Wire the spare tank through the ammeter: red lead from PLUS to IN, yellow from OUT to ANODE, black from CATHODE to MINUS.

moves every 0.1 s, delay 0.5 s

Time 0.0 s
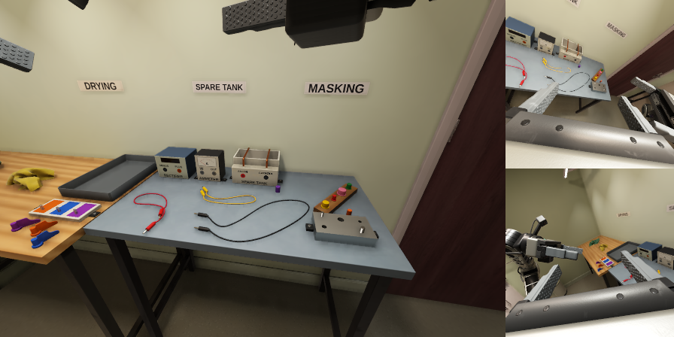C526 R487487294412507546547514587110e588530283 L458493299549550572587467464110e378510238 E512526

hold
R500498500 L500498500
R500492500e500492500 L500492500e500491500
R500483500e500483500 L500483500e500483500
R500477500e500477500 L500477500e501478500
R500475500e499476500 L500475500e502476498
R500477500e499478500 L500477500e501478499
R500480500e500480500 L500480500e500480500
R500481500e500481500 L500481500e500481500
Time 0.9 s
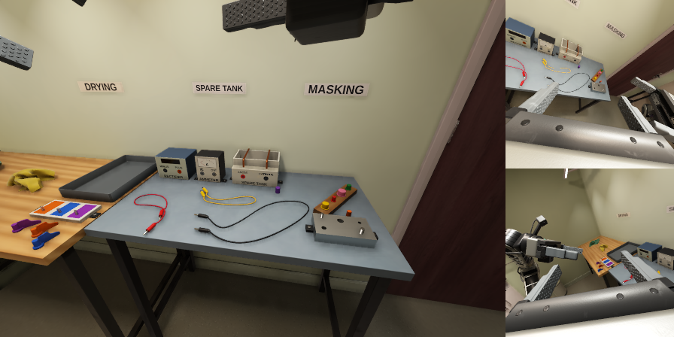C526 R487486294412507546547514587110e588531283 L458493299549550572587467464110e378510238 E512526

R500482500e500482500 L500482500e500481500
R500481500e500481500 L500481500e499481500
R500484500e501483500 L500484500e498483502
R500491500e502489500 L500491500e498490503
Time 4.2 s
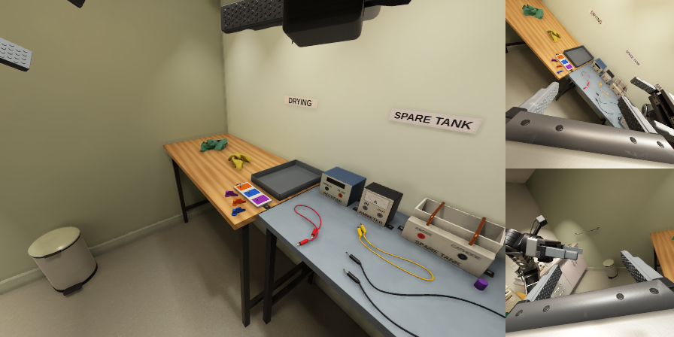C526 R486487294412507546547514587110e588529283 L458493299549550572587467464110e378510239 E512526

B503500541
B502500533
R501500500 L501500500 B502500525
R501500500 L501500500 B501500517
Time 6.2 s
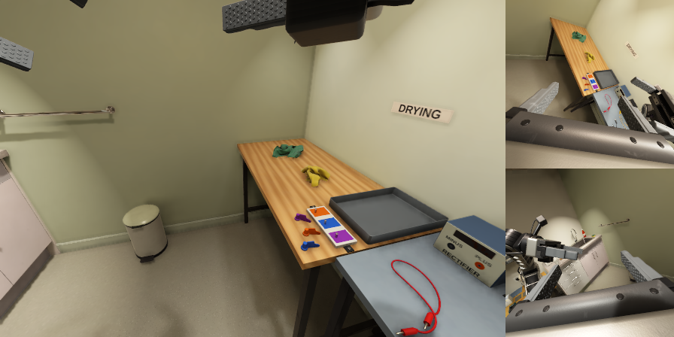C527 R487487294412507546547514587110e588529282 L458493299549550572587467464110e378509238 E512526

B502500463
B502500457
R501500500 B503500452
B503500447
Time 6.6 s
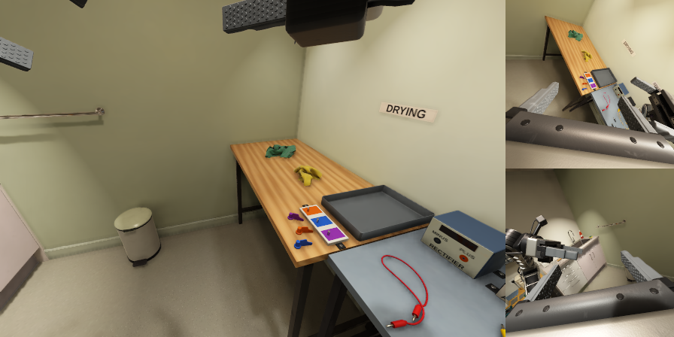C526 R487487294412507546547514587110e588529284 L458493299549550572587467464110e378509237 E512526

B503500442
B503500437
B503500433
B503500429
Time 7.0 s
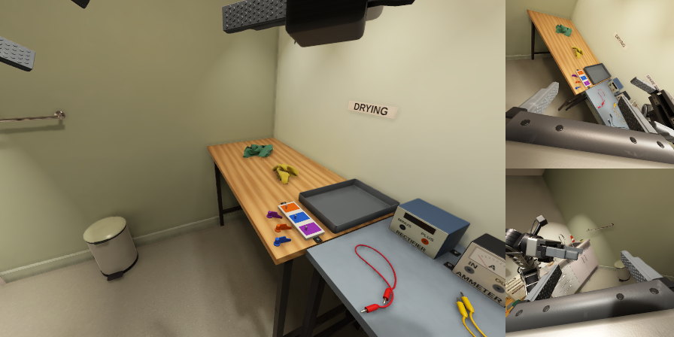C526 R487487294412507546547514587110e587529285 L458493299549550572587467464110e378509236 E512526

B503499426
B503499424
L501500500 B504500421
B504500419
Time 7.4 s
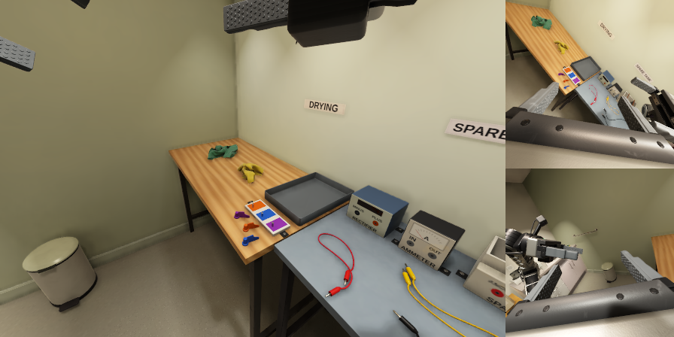C526 R487487294412507546547514587110e587529285 L458493299549550572587467464110e378509235 E512526

B504500417
B503500416
B504500415
B504499416
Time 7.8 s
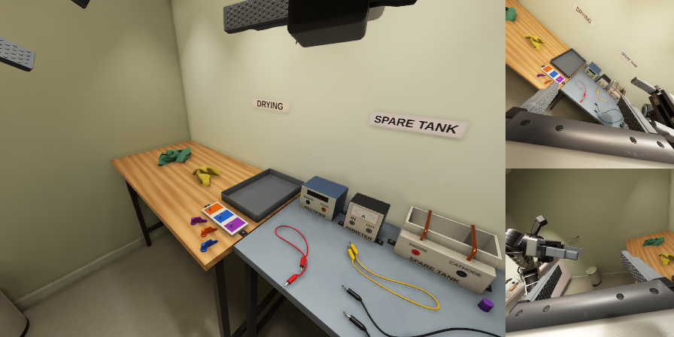C526 R487487294412507546547514587110e589529283 L458493299549550572587467464110e378509238 E512526

B504499416
B504500416
B504500417
B503500419
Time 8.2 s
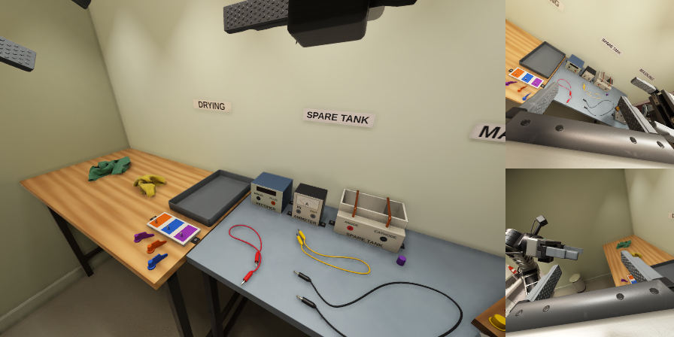C526 R487487294412507546547514587110e586529286 L458493299549550572587467464110e377509234 E512526

B503500422
B503500424
B504499427
B504499430
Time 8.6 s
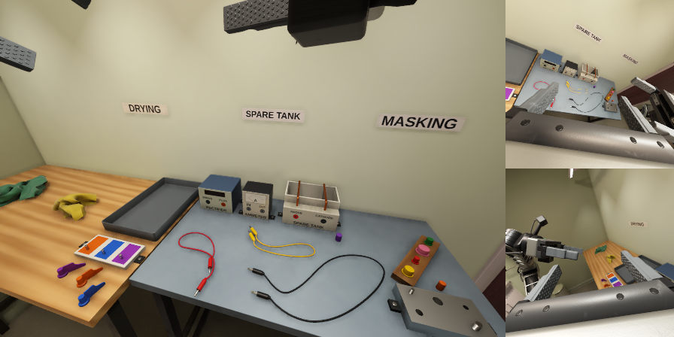C526 R487487294412507546547514587110e586529286 L458493299549550572587467464110e377509234 E512526

B503500434
B502500439
B502500443
B503500448
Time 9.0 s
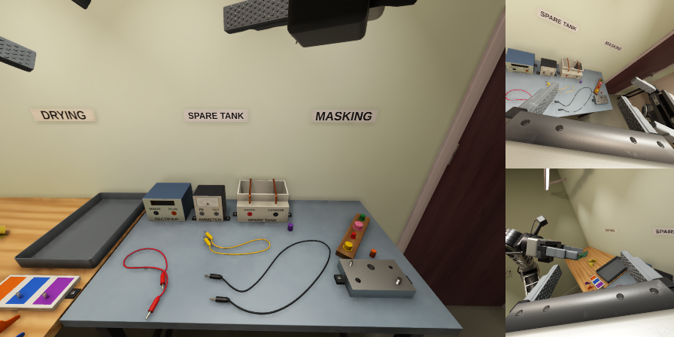C526 R487487294412507546547514587110e587529285 L458493299549550572587467464110e378509235 E512526

L500500500 B503500453
B502500458
B501500464
B501500470
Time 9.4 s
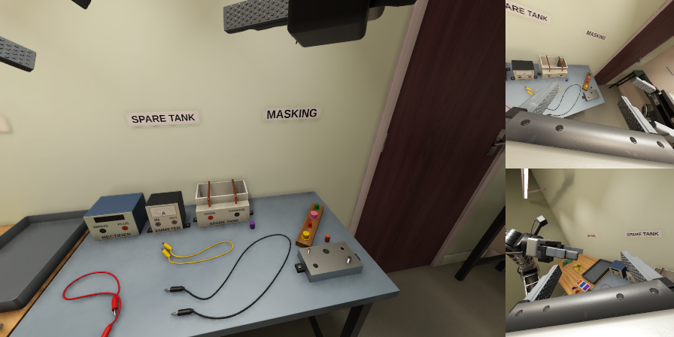C526 R487487294412507546547514587110e587529285 L458493299549550572587467464110e378509236 E512526

R499500500 B501500476
L499500500 B501500482
B501500488
B500500494
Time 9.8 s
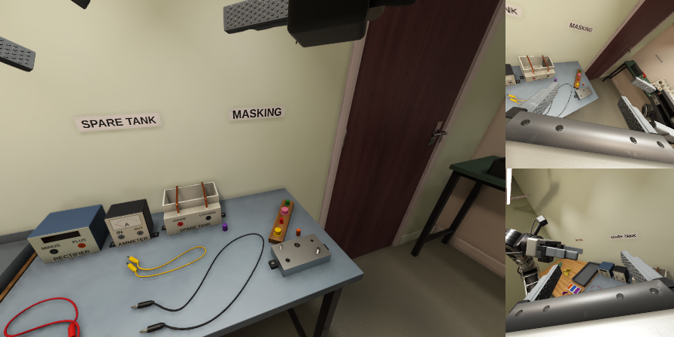C526 R487487294412507546547514587110e588529284 L458493299549550572587467464110e378509236 E512526

hold
hold
hold
R500500500
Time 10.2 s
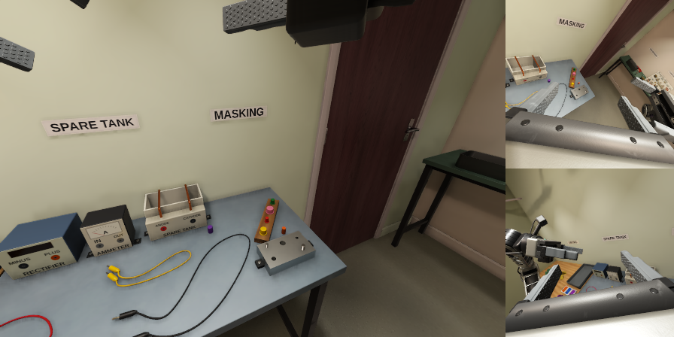C526 R487487294412507546547514587110e588529283 L458493299549550572587467464110e378509238 E512526

hold
hold
E504502
E524510
E555523
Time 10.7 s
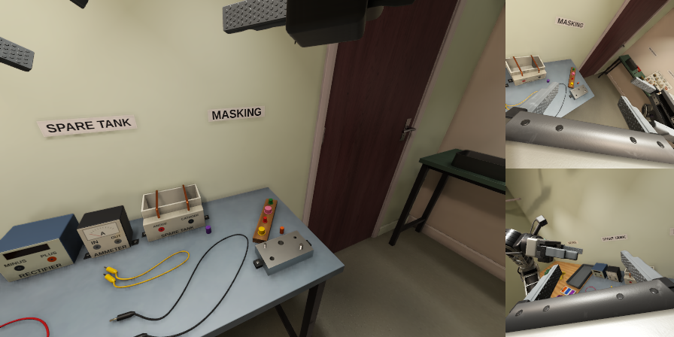C526 R487487294412507546547514587110e588529283 L458493299549550572587467464110e378509238 E512526

E587536
E608545
E612547
E596540
E564527
hold
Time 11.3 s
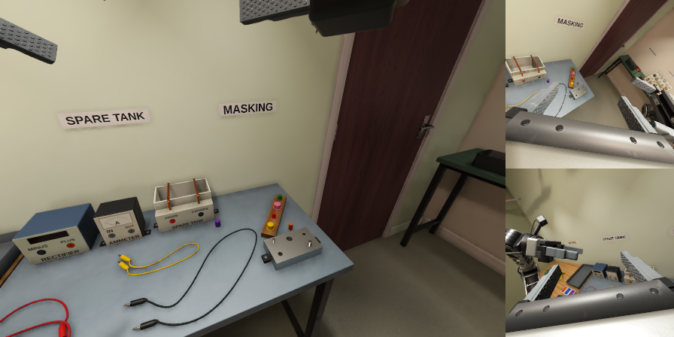C528 R493486295416507554554514583110e593528275 L465492303555550567584467456110e379509249 E517528

hold
hold
hold
hold
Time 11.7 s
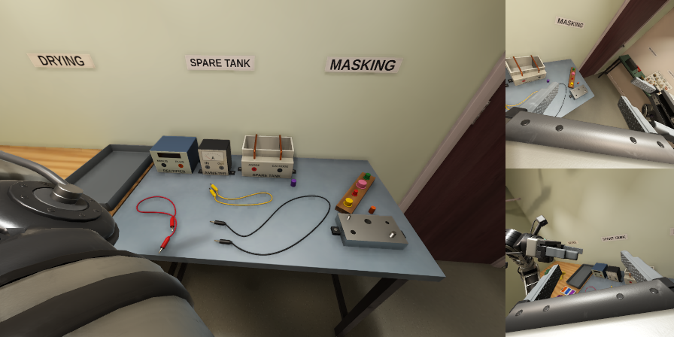C540 R527481292452507587587514547110e605524227 L505487312580550533553467422110e405504306 E546540

hold
hold
Le495497491
Le490493479
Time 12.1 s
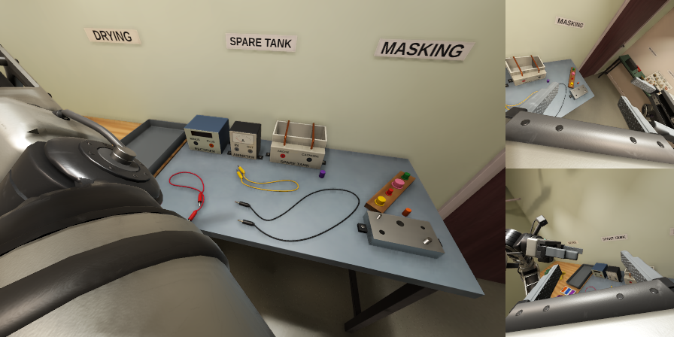C542 R531480290459507591590514540110e605523219 L512486312583550527547467418110e411503313 E550542

Le488490472
Le488489468
Le490489466
Le492488464
Le494488463
Le497488464
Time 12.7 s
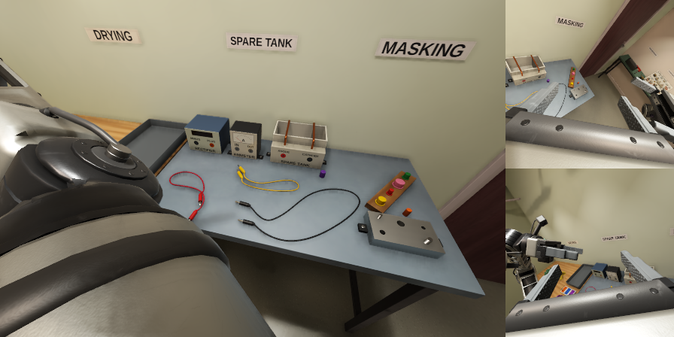C542 R531480290459507591590514540110e605523219 L512486312582550527547467418110e408500305 E550542

Le500488464
Le502488467
hold
Le501498493
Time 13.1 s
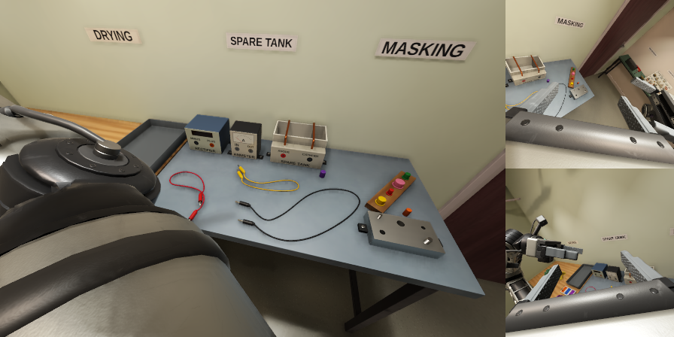C542 R531480290459507591590514540110e605523219 L512486312583550527547467418110e405497294 E550542

hold
hold
hold
L498506501500503500460e496508512
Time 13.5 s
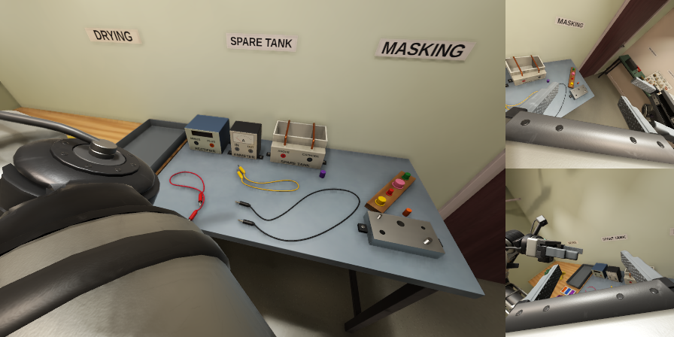C542 R531480290459507591590514540110e605523219 L511486312583550527547467418110e404491278 E550542

L495512503501507501460e492517522
L490521506501512501463e490527530
L487528507501516502500
L486531506502518502500
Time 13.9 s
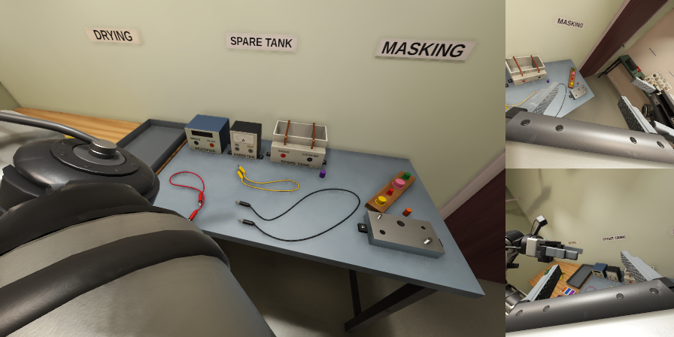C542 R531480290459507591591514540110e605523219 L511486312583550527547467418110e404491277 E550542

L486531507503518502500
L486532506503518502500
L486532506502518502500
L486532506502518502500
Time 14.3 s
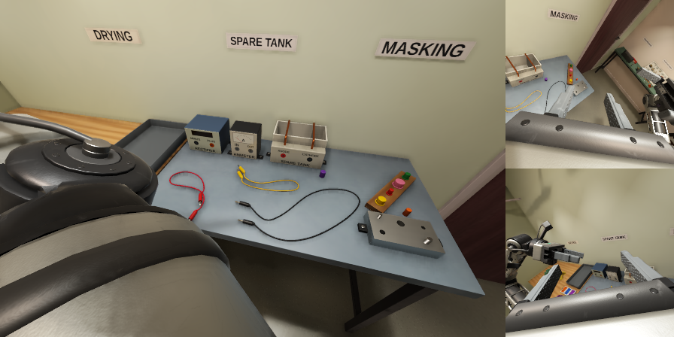C542 R531480290459507591590514540110e605523219 L508493313585550516536468412056e401498285 E550542

L485532507503518502500
L485532507503518501500
L485532507502518501500
L485532507503518501500
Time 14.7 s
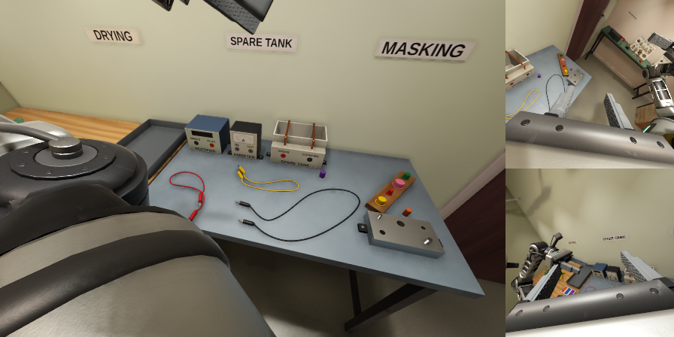C542 R531480290459507591590514540110e605523219 L502507316585552494511472405056e399516298 E550542

L485531506503519501500
L485531506503519501500
L485532507503518500500
L485532507503518500500
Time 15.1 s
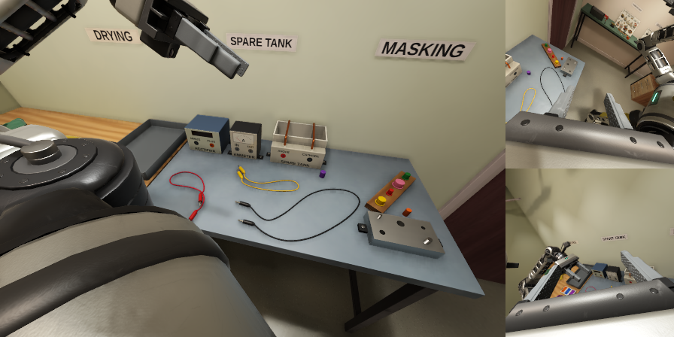C542 R531480290459507591590514540110e605523219 L495523319579554471481476405056e398526301 E550542

L485532507503518500500
L485532507503518500500
L484532506503518500500
L484531506503518499500
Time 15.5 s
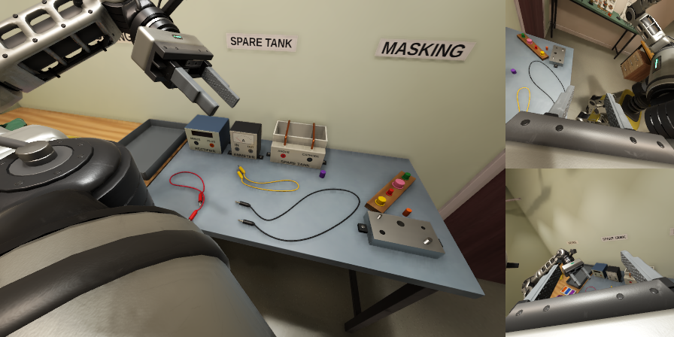C542 R531480290459507591591514540110e605523219 L489535322569556454458479412056e399528303 E550542

L485531507503518499500
L485532507503519499500
L484532507503519499500
L484531507503518499500
